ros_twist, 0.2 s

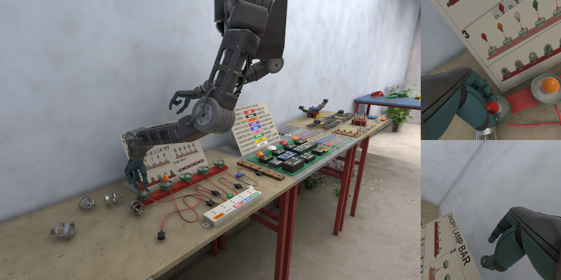R 318 -273 327, 57 10 -81, 80 15 58, 16, tips 15 25 125, 15 69 126, 7 44 74, -10 40 66. L 436 70 82, -26 23 -94, -71 61 35, 20, tips 15 -29 124, 24 -63 125, 6 -63 125, -10 -40 66. Base. Camera 189 993 588, -4 -95 -32, -100 5 -2

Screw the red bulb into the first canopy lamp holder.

right_twist: {linear: {x: 0.000, y: 0.000, z: 0.000}, angular: {x: 0.00, y: 0.00, z: 0.00}}
right_gripper: {position: 0.016}
right_thumb: {thumb_x: 0.000, thumb_y: 0.000, thumb_z: 0.000}
right_index: {index_x: 0.000, index_y: 0.000, index_z: 0.000}
right_middle: {middle_x: 0.000, middle_y: 0.000, middle_z: 0.000}
right_ring: {ring_x: 0.000, ring_y: 0.000, ring_z: 0.000}
left_twist: {linear: {x: -0.005, y: -0.002, z: -0.002}, angular: {x: 0.00, y: -0.01, z: -1.84}}
left_gripper: {position: 0.002}
left_thumb: {thumb_x: 0.003, thumb_y: -0.030, thumb_z: -0.011}
left_index: {index_x: 0.000, index_y: 0.013, index_z: -0.005}
left_middle: {middle_x: 0.000, middle_y: 0.016, middle_z: -0.008}
left_ring: {ring_x: 0.000, ring_y: 0.000, ring_z: -0.005}
cmd_vel: {linear: {x: 0.000, y: 0.000}, angular: {z: 0.00}}
